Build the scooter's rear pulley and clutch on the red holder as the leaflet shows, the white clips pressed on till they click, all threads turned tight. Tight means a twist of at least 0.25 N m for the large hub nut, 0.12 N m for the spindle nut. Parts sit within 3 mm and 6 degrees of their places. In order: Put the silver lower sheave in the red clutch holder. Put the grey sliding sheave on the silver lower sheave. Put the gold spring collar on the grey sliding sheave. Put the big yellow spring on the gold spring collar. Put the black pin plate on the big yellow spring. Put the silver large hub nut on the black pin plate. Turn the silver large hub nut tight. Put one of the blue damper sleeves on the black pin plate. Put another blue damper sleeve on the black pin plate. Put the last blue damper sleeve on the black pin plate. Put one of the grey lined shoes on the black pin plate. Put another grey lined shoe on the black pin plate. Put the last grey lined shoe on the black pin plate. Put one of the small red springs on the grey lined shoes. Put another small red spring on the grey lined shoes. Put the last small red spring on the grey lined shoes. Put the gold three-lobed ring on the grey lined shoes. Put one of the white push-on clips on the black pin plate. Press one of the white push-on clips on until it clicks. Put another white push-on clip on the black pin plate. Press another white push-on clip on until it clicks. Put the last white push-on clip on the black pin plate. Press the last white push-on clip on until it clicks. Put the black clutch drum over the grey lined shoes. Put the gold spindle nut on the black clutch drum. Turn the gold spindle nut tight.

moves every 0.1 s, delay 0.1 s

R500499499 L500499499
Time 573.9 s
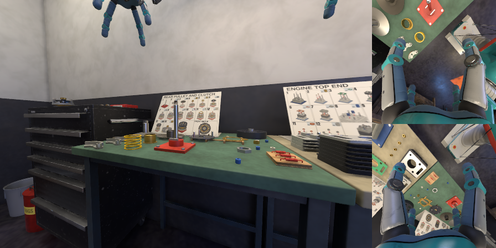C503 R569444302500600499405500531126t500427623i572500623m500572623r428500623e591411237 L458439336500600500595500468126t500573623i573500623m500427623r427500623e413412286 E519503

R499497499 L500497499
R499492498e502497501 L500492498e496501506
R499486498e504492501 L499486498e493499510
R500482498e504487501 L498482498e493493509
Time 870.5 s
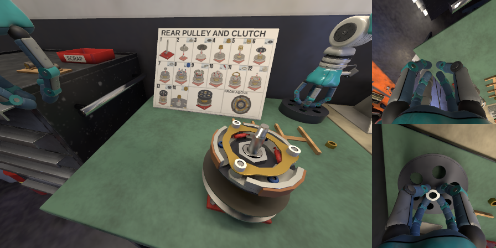C538 R611556354501600500436500423020t500482623i515500622m500515622r482500622e620466293 L443520294500600500496500600018t500515623i515500623m500484624r485500623e398419261 E491538

R500497500
R500492500
R499485500500499500500
R498473499500498500500
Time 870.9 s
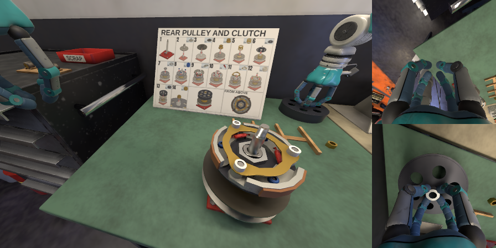C538 R611555354501600500437500423019t500482623i515500622m500515622r482500622e620466292 L443520294500600500496500600018t500515623i515500623m500484624r485500623e398419261 E491538

R495462497501496500500i469499476m499468476r535499474 L500498498
R488451493501494500500
R482447490500492500500
R479447489500490500500
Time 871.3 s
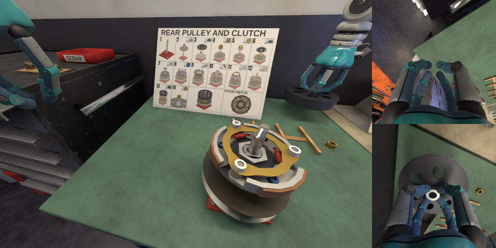C538 R608539353501600500442501418019t500482623i515500622m500515622r482500622e623458289 L443519294500600500496500600018t500515623i515500623m500484624r485500623e398419261 E491538

R478448488500489500500i469499476m499468476r535499474
R477449487500488501500i469499476m499468476r535499474
R475451486500487500500i469499476m499468476r535499473
R472453485500486500500i469498476m499468476r535498473e498480494
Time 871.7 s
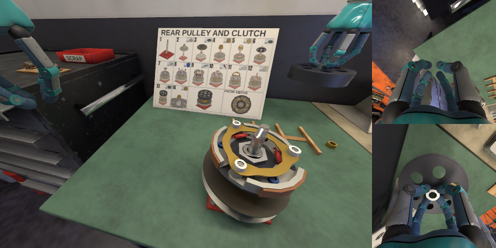C538 R598518348500600501457501410019t500482623i515500622m500515622r482500622e626448284 L443519294500600500496500600018t500515623i515500623m500484624r485500623e398419261 E491538

R470455484499485500500i469498476m499468476r535498473
R465462481499485500500i469498476m499468476r535498473
R460472479500485501500i469498476m499468476r535498473
R456485477500485501500i469498476m498468476r535498473
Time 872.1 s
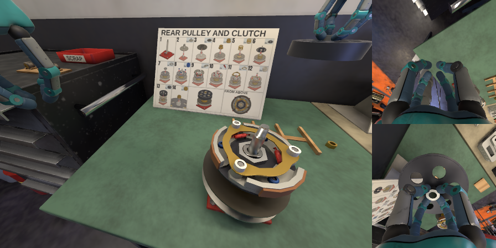C538 R584502340501600500479500402019t500482623i515500622m500515622r482500622e625440282 L443519294500600500496500600018t500515623i515500623m500484624r485500623e398419261 E491538

R454495476500485500500i469498476m498468476r535498473
R452501475500484500500i469498476m498468476r535498473e485494512
R452502475500484500500i469498476m498468476r535498473e483494514
R452503474500484500500i469498476m498468476r535498473e480496516
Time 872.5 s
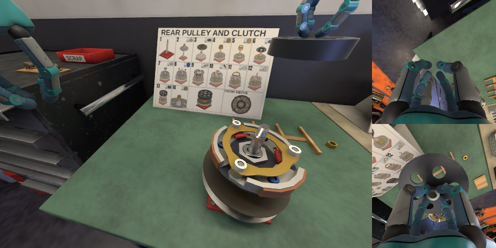C538 R564502330501600500503500400019t500482623i515500622m500515622r482500622e620438285 L443519294500600500496500600018t500515623i515500623m500484624r485500623e398419261 E491538

R453504475500484501500i469498476m498468476r535498473e478497517
R453504475500484501500i469497476m498468476r535498473e473498519
R453504475500485500500i469497477m498468477r535498473e470496519
R453504474500485500500i469497477m498468477r535497473
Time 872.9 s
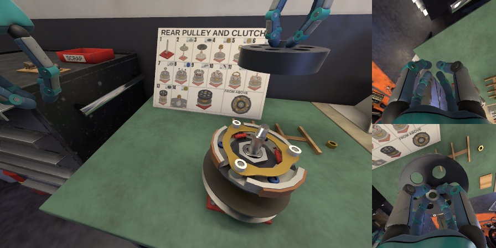C538 R543505319501600500527500404019t500482623i515500622m500515622r482500622e610436292 L443519294500600500496500600018t500515623i515500623m500484624r485500623e398419261 E491538

R454504475500486501500i469497477m498468477r535497473
R454504475500487501500i469497477m498468477r535497473
R453504475500487500500i469497477m498469477r535497473
R452504474500488500500i469497477m498469477r535497473
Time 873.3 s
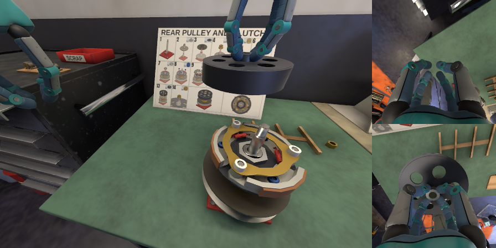C538 R523509309500600500546500411019t500482623i515500622m500515622r482500622e594436301 L443519294500600500496500600018t500515623i515500623m500484624r485500623e398419261 E491538

R453504475500489500500i469497477m498469477r536497472e453500510
R458503477500491501500i469497477m498469477r536497472e455500506
R463502480500493501500i469497477m498469477r536497472e461503504
R471501483500495500500i469497477m497469477r536497472e469503502
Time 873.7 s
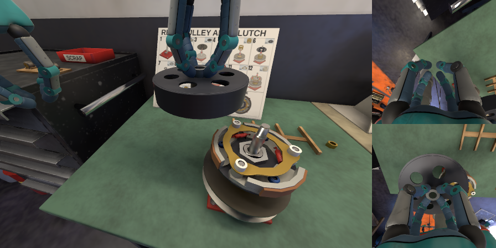C538 R504512299500600500560500420019t500482623i515500622m500515622r482500622e574437305 L443519294500600500496500600018t500515623i515500623m500484624r485500623e398419261 E491538

R480500488500497500500t499527482i469497477m497469477r536497472e477501500
R490498494t499527482i469497477m497469477r536497472e488499499
Rt499527482i469497477m497469477r536497471
Rt499527482i469497477m497469477r536497471
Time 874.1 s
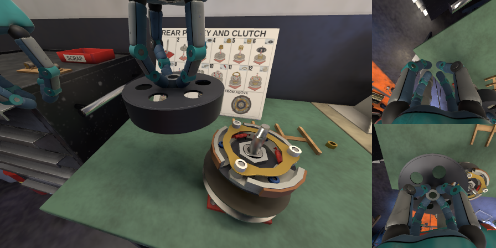C538 R496513295501600500563500422019t500482623i515500622m500515622r482500622e564438306 L443519294500600500496500600018t500515623i515500623m500484624r485500623e398419261 E491538

Rt499527482i470497478m497469478r536497472
R500496498t499527482i470497477m497469477r536497471 B500500499
Rt499527482i470497478m497469478r536497471 B498500491
Rt499527482i470496478m497469478r536497471 B496500477
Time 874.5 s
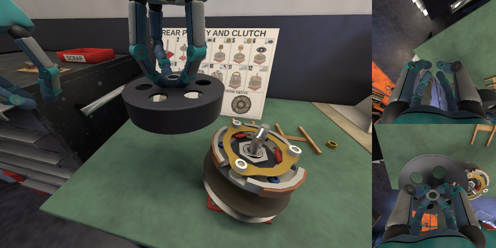C538 R496513295500600500563500422019t500482623i515500622m500515622r482500622e564438306 L443519294500600500496500600018t500515623i515500623m500484624r485500623e398419261 E491538

Rt499527482i470496478m497469478r536497471 L501498498 B493500460
Rt499527482i470496478m497469478r536497471 B491499447
R501496499t499527482i470496478m497469478r536497471 B490497438
Rt499527482i470496478m497470478r536497471 L501499501 B489496431
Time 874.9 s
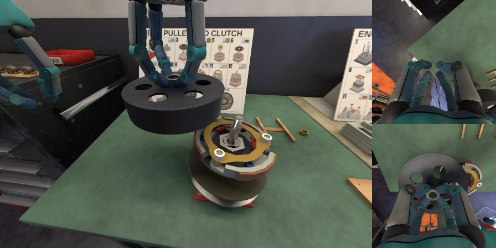C538 R496513295500600500563500422019t500482623i515500622m500515622r482500622e562438308 L443519294500600500496500600018t500515623i515500623m500484624r485500623e397419260 E491538

R501497500t499527482i470496478m497470478r536497471 B488494427
Rt499527482i470496478m497470478r536497470 B489492429
R500496499t499528482i470496478m497470478r536497470 B491489435
Ri470496478m497470478r536497470 B493487448
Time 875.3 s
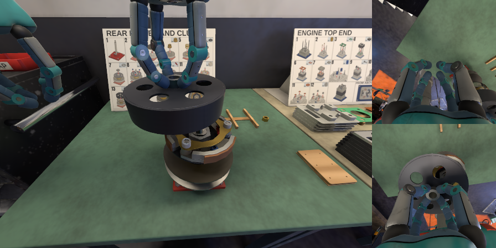C538 R496513295500600500563500422019t500482623i515500622m500515622r482500622e562438308 L443519294500600501496500600018t500515623i515500623m500484624r485500623e397419260 E491538

Rt499527482i470496479m497470479r536497471 B495486464
Rt499527482i470496479m497470479r536496471 L499499499
Rt499527482i470496479m497470479r536496471 L499499498
R499496498i470496478m497470478r536496470 L499498497
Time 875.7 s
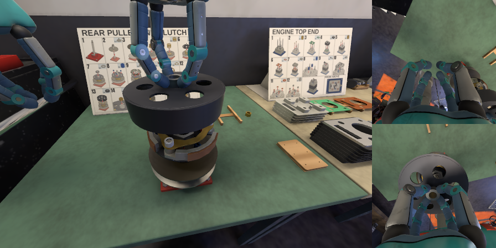C538 R496513295500600500563500422020t500482623i515500622m500515622r482500622e564438305 L443520294500600500496500600018t500515623i515500623m500484624r485500623e398419261 E491538

Rt499527482i470496478m497470479r537496470
Rt499527482i470496479m497470479r537496470
Rt499527482i470496479m496470479r536496471
Rt499527482i470496479m496470479r536496471
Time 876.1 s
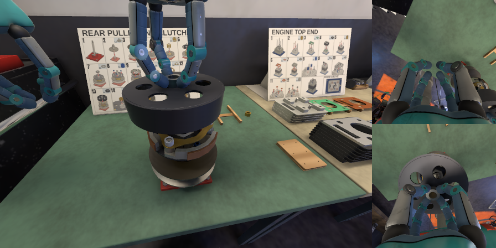C538 R496513295500600500563500422020t500482623i515500622m500515622r482500622e564438306 L443519294500600500496500600018t500515623i515500623m500484624r485500623e398419261 E491538

Rt499527482i470496479m496470479r537496470
Rt499527482i470496479m496470479r537496470
Rt499527482i470495479m496470479r537496470
R502497499t499528482i470495479m496470479r536496470 B500500500
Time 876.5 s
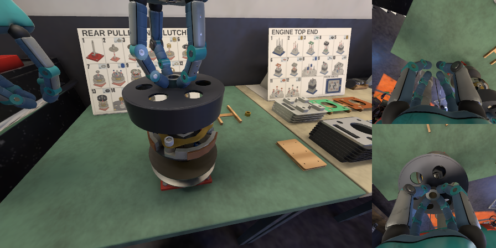C538 R496513295500600500563500422020t500482623i515500622m500515622r482500622e564438306 L443519294500600500496500600018t500515623i515500623m500484624r485500623e398419261 E491538

R507499499500499500500t499528482i470495479m496471479r536496470
R510503500t499527482i470495479m496471479r536496470
R506508500t499527482i470495479m496471479r536496470
R502509499t499527482i471495479m496471480r536496471
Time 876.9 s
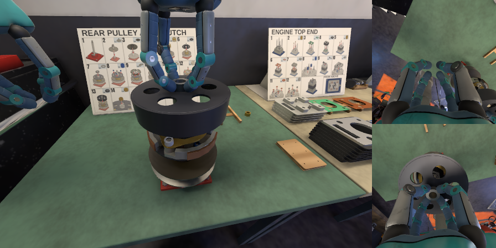C538 R499515295500600500563500423020t500482623i515500622m500515622r482500622e566438306 L443519294500600500496500600018t500515623i515500623m500484624r485500623e398419261 E491538

R500504498t499528482i471495479m496471480r536496470
Rt499528482i471495479m496471480r536496470
Rt499528482i471495479m496471480r536496470
Rt499527482i471495479m496471480r536496470
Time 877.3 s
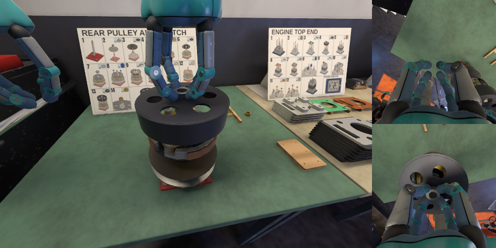C538 R499518295500600500563500423020t500482623i515500622m500515622r482500622e566440307 L443519294500600500496500600018t500515623i515500623m500484624r485500623e398419261 E491538

R500496499t499528482i471495479m496471480r536496470
R500499499501499501500t499528482i471495479m496471480r536496470
R500501499t499528482i471495479m496471480r536496470
R500502499t499528481i471495479m496471480r536496470
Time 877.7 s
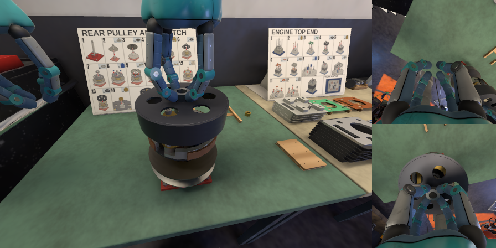C538 R499519295500600501564501423020t500482623i515500622m500515622r482500622e566440307 L443519294500600500496500600018t500515623i515500623m500484624r485500623e398419261 E491538

R500502499501501501500t499528481i471495479m496471480r536496470
R500501499t499528481i471495479m496471480r536496470
R501500498500500500500t499527481i471495479m496471480r536495470
R500500498t499528481i471495479m496471480r536495470
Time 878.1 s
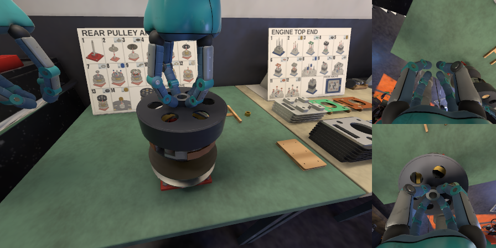C538 R499521295499600502563502423020t500482623i515500622m500515622r482500622e566442307 L443519294500600500496500600018t500515623i515500623m500484624r485500623e398419261 E491538

R500501499t499528481i471495479m496471480r536495470
R500501499t499527482i471495480m496471481r536495471
R500501499t499527482i471494480m496472481r536495471
R500501499t499527481i471494479m496471480r536495470
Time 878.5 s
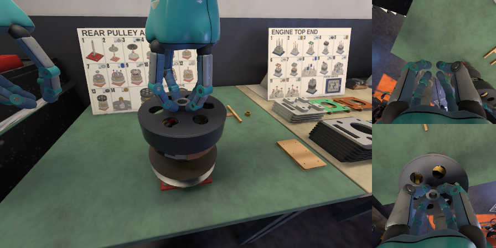C538 R499523295499600501564501423020t500482623i515500622m500515622r482500622e565443308 L443519294500600500496500600018t500515623i515500623m500484624r485500623e398419261 E491538

R500501499t499528481i471494479m496471480r536495470
R500501499t499528481i471494479m496471480r536495470
R500501499t499527482i471494480m495471481r536495471
R500501499t499527482i471494480m495471481r536495471
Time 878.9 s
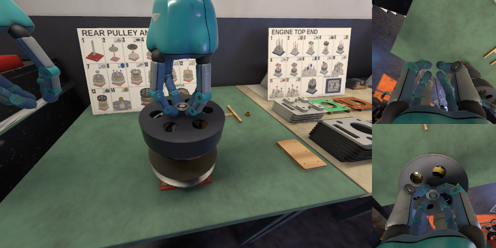C538 R499525295499600501564501423020t500482623i515500622m500515622r482500622e565444308 L443519294500600500496500600018t500515623i515500623m500484624r485500623e398419261 E491538

R500501499t499527482i471494480m495472481r536495471
R501501499t499527482i471494480m495471480r536495470
R501501499t499528482i471494480m495472481r536495470
R500501498t499528482i471494480m495472481r536495471
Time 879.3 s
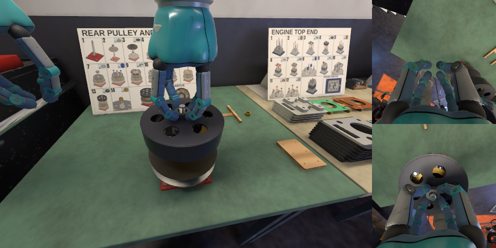C538 R499528295499600501564501423020t500482623i515500622m500516622r482500622e564446308 L443519294500600500496500600018t500515623i515500623m500484624r485500623e398419261 E491538

R500501499t499527482i471494480m495472481r536495471
R500499499t499527482i471494480m495472481r536495470
Rt499527482i471494480m495472481r536495471
Rt499527482i472494480m495472481r536495471
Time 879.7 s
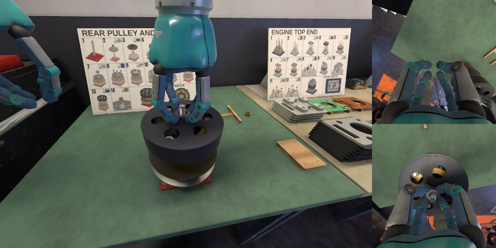C538 R499529295499600501564502423020t500482623i515500622m500516622r482500622e564446309 L443519294500600500496500600018t500515623i515500623m500484624r485500623e398419261 E491538

Rt499527482i472494480m495472481r536495471
R500496499t499527482i472494480m495472481r536495471
Rt499527482i472494480m495472481r536495471
Rt499527482i472494480m495472481r536495470
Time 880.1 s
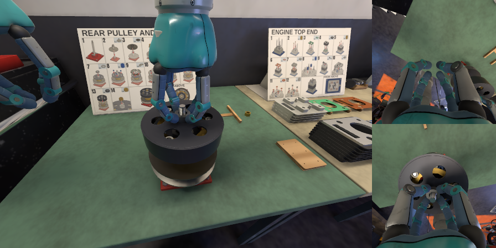C538 R499528295499600501564501423020t500482623i515500622m500516622r482500622e564446308 L443519294500600500496500600018t500515623i515500623m500484624r485500623e398419261 E491538

Rt499527482i472494480m495472481r536495470
R500499499t499524485i475495483m496475484r533496475
Rt500511495i489497495m498489495r516498492
Rt500499500i501500500m500501500r500500501
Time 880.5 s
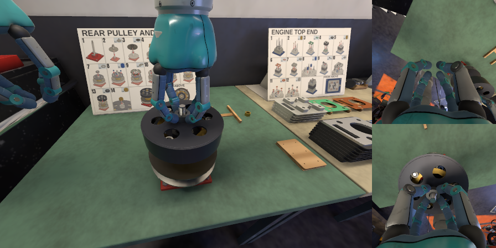C538 R499529295499600501564502423020t500482623i515500622m500516622r482500622e564446309 L443519294500600500496500600018t500515623i515500623m500484624r485500623e398419261 E491538

Rt500498500i502500500m500502500r498500500
Rt500497500i502500500m500503500r497500500
Ri502500499
Rt500498500m500502500
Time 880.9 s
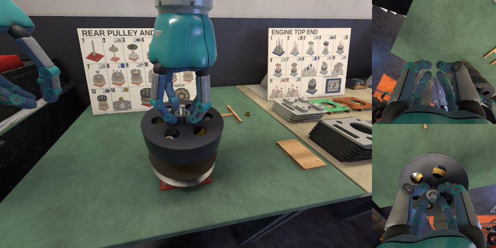C538 R499528295499600501564502423026t500479623i518500623m500518623r479500623e564446309 L443519294500600500496500600018t500515623i515500623m500484624r485500623e398419261 E491538

Rt500499500i501500500
Rm500502500r501500500
R500496499
R500491499
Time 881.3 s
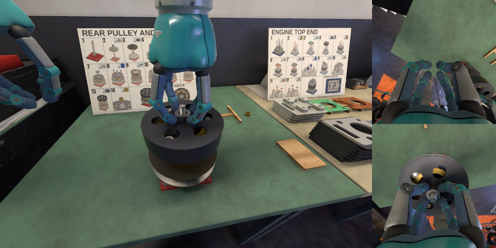C538 R499528295499600501564501423028t500478623i520500622m500520622r479500623e564446309 L443519294500600500496500600018t500515623i515500623m500484624r485500623e398419261 E491538

R501484499500499500500i502500500m500502500r499500500
R501479500500498500500i503500500m500502500
R506481505500495500500t500499500i503500501
R514488511500491500500m500502501r499500501
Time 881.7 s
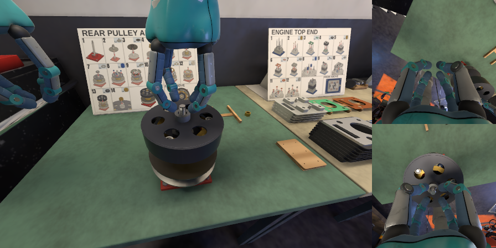C538 R499522296499600501565502424030t500478623i521500622m500522622r478500623e565443308 L443519294500600500496500600018t500515623i515500623m500484624r485500623e398419261 E491538

R523499520500483500500
R531509527500475500500r499500500
R535516531500469500500
R535518532501465500500
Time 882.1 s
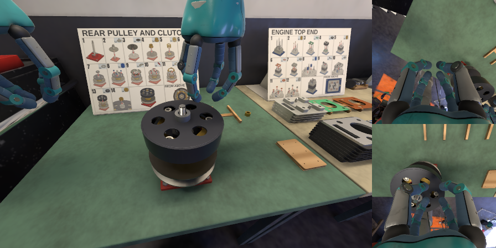C538 R510523305499600500585501447033t500477623i523500623m500523623r477500623e577445308 L443519294500600500496500600018t500515623i515500623m500484624r485500623e398419261 E491538

R534519530501462500500e529513497
R532519528500461500500
R531519527500461500500
R530518526501461500500
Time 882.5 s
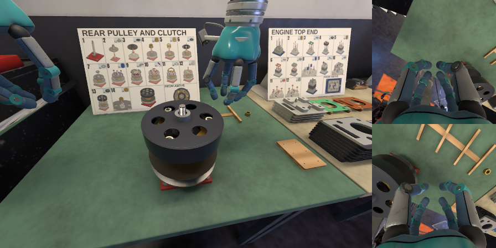C538 R524532319499600499600501500033t500477623i523500623m500523623r477500623e590451307 L443519294500600500496500600018t500515623i515500623m500484624r485500623e398419261 E491538

R529518526501461500500
R529519526501461499500
R530520527501461499500
R531521528501461500500
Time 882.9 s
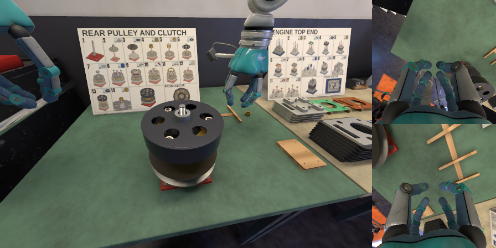C538 R537541331500600499584501555033t500477623i523500623m500523623r477500623e598458306 L443519294500600500496500600018t500515623i515500623m500484624r485500623e398419261 E491538

R533521528501463500500e510514497
R533521529501464500500e506513498
R531520527501469500500
R528518524501475500500
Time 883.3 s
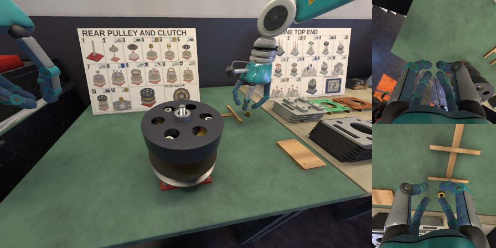C538 R551551344500600499544501590033t500477623i523500623m500523623r477500623e602464304 L443519294500600500496500600018t500515623i515500623m500484624r485500623e398419261 E491538

R522513519501483499500
R514509513500489499500
R507505506500494500500
R503501502
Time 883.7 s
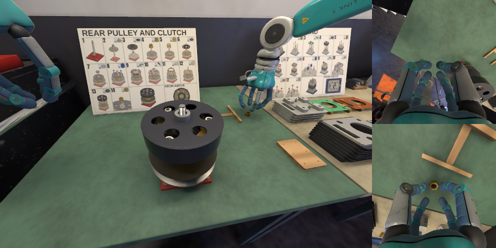C538 R559557351500600499522501598033t500477623i523500623m500523623r477500623e602470304 L443519294500600500496500600018t500515623i515500623m500484624r485500623e398419261 E491538

R501498500
hold
hold
hold
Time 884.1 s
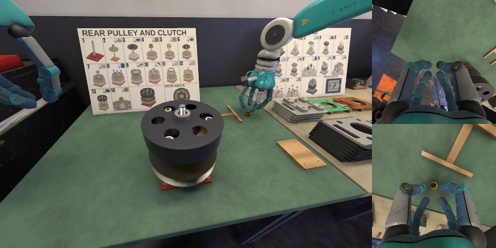C538 R560557352500600500521500598033t500477623i523500623m500523623r477500623e603470304 L443519294500600500496500600018t500515623i515500623m500484624r485500623e398419261 E491538

R498505497500499500500t500501500i499500500m500499500r501500500
R495511495501498500500
R496514495
R499511497
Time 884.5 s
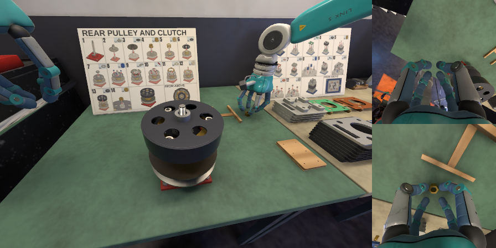C538 R558560351500600500520500598032t500478623i522500623m500523623r478500623e602472304 L443519294500600500496500600018t500515623i515500623m500484624r485500623e398419261 E491538

R500506499
hold
hold
hold
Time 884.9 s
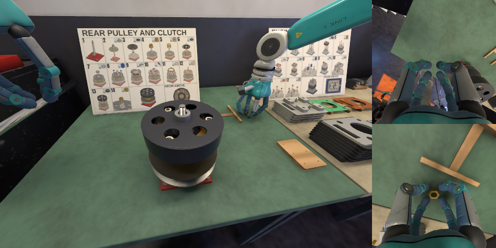C538 R558563350500600500519500598031t500478623i522500623m500523623r478500623e601474304 L443519294500600500496500600018t500515623i515500623m500484624r485500623e398419261 E491538

hold
hold
R501498500
hold
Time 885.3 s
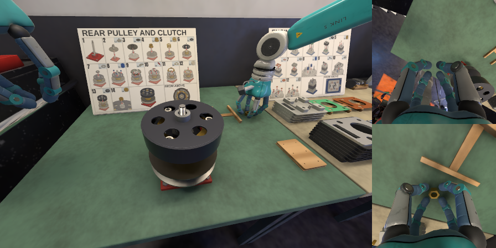C538 R558563350500600500519500598031t500478623i522500623m500523623r478500623e601474304 L443519294500600500496500600018t500515623i515500623m500484624r485500623e398419261 E491538

hold
hold
Rt500505500i495500500m500495500r504500500
hold
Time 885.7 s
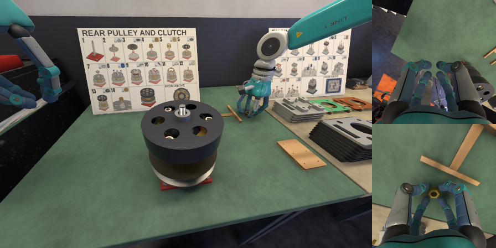C538 R558563351500600500520500598031t500478623i522500623m500522623r478500623e601474304 L443519294500600500496500600018t500515623i515500623m500484624r485500623e398419261 E491538

Rt500505500i494500500m500494500r504500500
Rt500505500i494500500m500494500r504500500
Rt500505500i494500500m500494500r504500500
Rt500505500i494500500m500494500r504500501
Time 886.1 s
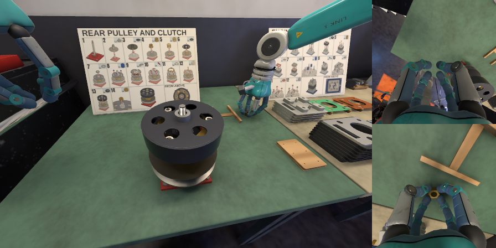C538 R558563351500600500520500598018t500484623i516500624m500516624r483500623e601474304 L443519294500600500496500600018t500515623i515500623m500484624r485500623e398419261 E491538

Rt500500499i499500499m500499499r504500500
Rt500504498i494500497m500494497r504500498
Rt500507496i489500494m500489494r509500495
Rt500511495i484500492m500484492r513500493
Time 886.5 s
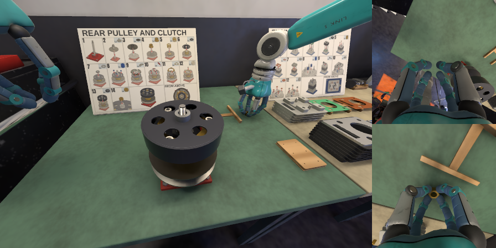C538 R558563351500600500520500598016t500485623i515500624m500515624r484500623e601474304 L443519294500600500496500600018t500515623i515500623m500484624r485500623e398419261 E491538

Ri485500492m500485492
Rm500486493
Ri486500493
hold
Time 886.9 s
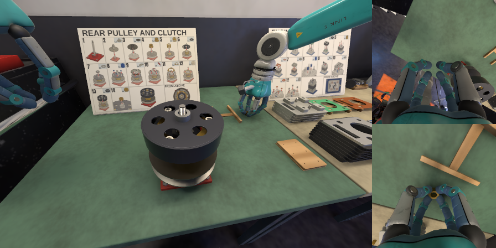C538 R558563351500600500520500598015t500486623i513500623m500514623r485500623e601474304 L443519294500600500496500600018t500515623i515500623m500484624r485500623e398419261 E491538

hold
R500493499
R500486498500499500500
R497478496500497500500
